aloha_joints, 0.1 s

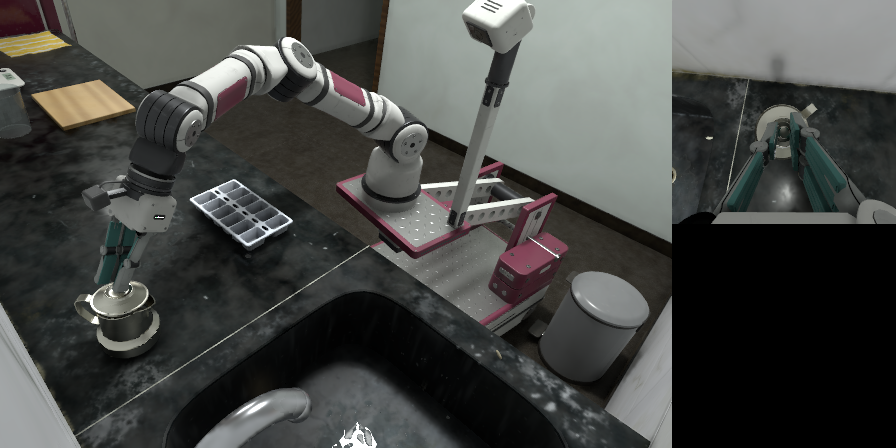R joints 9 54 63 54 -59 64 -155, 1095 197 139, 50 12 -86, 26 -97 1, 15. Torso joints 236. Camera 1136 762 659, -48 -61 -63, -82 57 7
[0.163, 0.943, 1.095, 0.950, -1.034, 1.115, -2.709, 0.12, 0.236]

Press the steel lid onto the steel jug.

[0.160, 0.952, 1.089, 0.957, -1.036, 1.110, -2.705, 0.00, 0.236]
